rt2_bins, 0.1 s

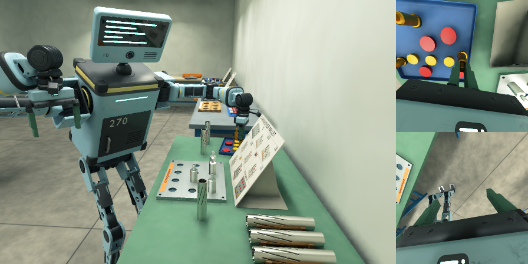R 346 -392 317, 1 1 -100, -1 -100 -1, 110. L 446 494 107, -1 1 -100, 35 -94 -1, 11. Base. Camera 1167 -651 542, -64 71 -29, 73 68 2

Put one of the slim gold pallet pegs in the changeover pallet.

0 128 128 128 128 128 128 0 126 117 141 128 128 126 254 128 128 128
